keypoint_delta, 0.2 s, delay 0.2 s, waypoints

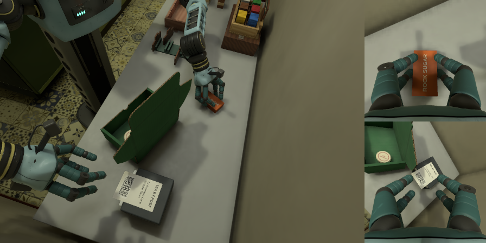R -167 448 119, 66 74 9, 55 -40 -73, 45, tips 19 -31 131, 19 31 131, -19 31 131, -19 -30 131. L 166 622 455, 45 79 -43, -70 0 -72, 29, tips 19 24 129, 19 -21 129, -19 -32 131, -19 31 131. Base. Camera 653, 6 87 49, 100 -7 0

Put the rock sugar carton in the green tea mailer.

R499501501504497496498501502i500499500m500500500r500499500 L500470501503500502497500494t500501500i500501500m500512497r500488497
